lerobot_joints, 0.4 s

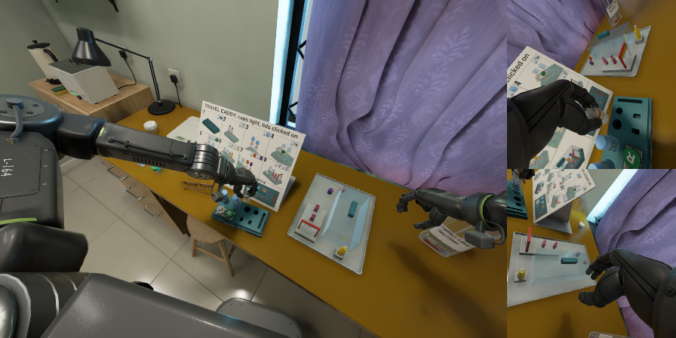R joints 92 91 -97 130 79 -50 13, 420 -301 963, 0 0 -100, 88 48 0, 31, tips 12 18 104, 20 61 105, 6 61 105, -8 34 55, -18 32 50. L joints 102 54 -126 125 59 -31 34, 432 122 884, 0 0 -100, -61 79 0, 15, tips 12 -26 104, 20 -54 105, 5 -54 105, -9 -36 47, -18 -35 43. Torso joints 702. Base. Head 14 49. Camera 129 19 1370, 64 16 -75, 25 -97 0
{"right_j1.pos": 92.1, "right_j2.pos": 91.0, "right_j3.pos": -96.7, "right_j4.pos": 129.8, "right_j5.pos": 78.6, "right_j6.pos": -50.2, "right_j7.pos": 13.4, "right_grip.pos": 38, "right_thumb_x.pos": 12.5, "right_thumb_y.pos": 17.6, "right_thumb_z.pos": 104.3, "right_index_x.pos": 20.3, "right_index_y.pos": 61.3, "right_index_z.pos": 105.1, "right_middle_x.pos": 5.7, "right_middle_y.pos": 60.7, "right_middle_z.pos": 105.5, "right_ring_x.pos": -8.2, "right_ring_y.pos": 33.5, "right_ring_z.pos": 55.3, "right_little_x.pos": -17.8, "right_little_y.pos": 32.4, "right_little_z.pos": 50.0, "left_j1.pos": 102.3, "left_j2.pos": 54.3, "left_j3.pos": -125.7, "left_j4.pos": 125.2, "left_j5.pos": 59.2, "left_j6.pos": -30.9, "left_j7.pos": 33.6, "left_grip.pos": 19, "left_thumb_x.pos": 12.3, "left_thumb_y.pos": -25.9, "left_thumb_z.pos": 103.9, "left_index_x.pos": 19.9, "left_index_y.pos": -53.7, "left_index_z.pos": 104.8, "left_middle_x.pos": 5.3, "left_middle_y.pos": -53.9, "left_middle_z.pos": 104.7, "left_ring_x.pos": -8.7, "left_ring_y.pos": -35.9, "left_ring_z.pos": 46.9, "left_little_x.pos": -18.3, "left_little_y.pos": -34.7, "left_little_z.pos": 42.8, "t1.pos": 702.3, "forward.pos": 0.0, "left.pos": 0.0, "turn_left.pos": 0.0, "pan.pos": 14.4, "tilt.pos": 48.6}

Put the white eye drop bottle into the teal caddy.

{"right_j1.pos": 92.1, "right_j2.pos": 90.9, "right_j3.pos": -96.7, "right_j4.pos": 129.8, "right_j5.pos": 78.6, "right_j6.pos": -50.3, "right_j7.pos": 13.4, "right_grip.pos": 37, "right_thumb_x.pos": 12.3, "right_thumb_y.pos": 17.1, "right_thumb_z.pos": 104.3, "right_index_x.pos": 20.3, "right_index_y.pos": 61.4, "right_index_z.pos": 105.1, "right_middle_x.pos": 5.7, "right_middle_y.pos": 60.8, "right_middle_z.pos": 105.5, "right_ring_x.pos": -8.2, "right_ring_y.pos": 33.5, "right_ring_z.pos": 55.3, "right_little_x.pos": -17.1, "right_little_y.pos": 32.7, "right_little_z.pos": 49.2, "left_j1.pos": 96.6, "left_j2.pos": 52.3, "left_j3.pos": -125.3, "left_j4.pos": 121.7, "left_j5.pos": 54.0, "left_j6.pos": -29.4, "left_j7.pos": 35.1, "left_grip.pos": 0, "left_thumb_x.pos": 12.8, "left_thumb_y.pos": -37.5, "left_thumb_z.pos": 100.7, "left_index_x.pos": 18.8, "left_index_y.pos": -47.5, "left_index_z.pos": 103.1, "left_middle_x.pos": 5.1, "left_middle_y.pos": -47.6, "left_middle_z.pos": 102.4, "left_ring_x.pos": -8.8, "left_ring_y.pos": -36.2, "left_ring_z.pos": 46.8, "left_little_x.pos": -18.0, "left_little_y.pos": -34.7, "left_little_z.pos": 42.7, "t1.pos": 702.3, "forward.pos": 0.0, "left.pos": 0.1, "turn_left.pos": 0.0, "pan.pos": 14.2, "tilt.pos": 48.6}
